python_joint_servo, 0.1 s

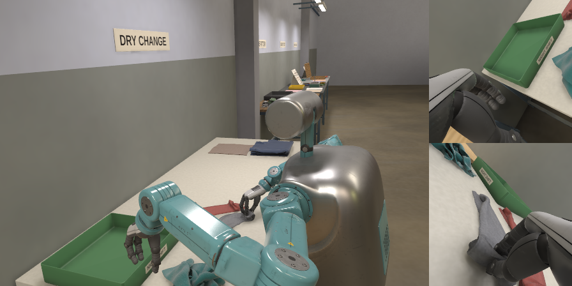R joints 47 84 -68 112 134 -19 -73, 439 -295 822, 21 25 -95, 58 75 33, 3, tips 15 33 125, 21 52 126, 3 51 126. L joints 88 115 -58 125 106 -67 2, 348 451 1060, -1 0 -100, -98 21 1, 50, tips 15 -15 125, 21 -79 125, 4 -79 125. Torso joints 247. Base. Camera -170 957 1539, 50 -82 -26, -86 -51 -5
right.servo_j([0.826, 1.461, -1.195, 1.958, 2.338, -0.332, -1.269])
right.gripper.move(0.003)
right.move_thumb(0.015, 0.033, 0.125)
right.move_index(0.021, 0.052, 0.126)
right.move_middle(0.003, 0.051, 0.126)
left.servo_j([1.531, 2.012, -1.013, 2.188, 1.848, -1.167, 0.029])
left.gripper.move(0.050)
left.move_thumb(0.015, -0.015, 0.125)
left.move_index(0.021, -0.079, 0.125)
left.move_middle(0.004, -0.079, 0.125)
torso.move(0.247)
base.move(0.000, 0.000, 0.000)

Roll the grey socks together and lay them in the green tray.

right.servo_j([0.883, 1.454, -1.231, 1.965, 2.192, -0.357, -1.117])
right.gripper.move(0.000)
right.move_thumb(0.019, 0.066, 0.112)
right.move_index(0.019, 0.030, 0.116)
right.move_middle(0.005, 0.039, 0.120)
left.servo_j([1.531, 2.011, -1.013, 2.187, 1.848, -1.168, 0.029])
left.move_middle(0.004, -0.079, 0.126)
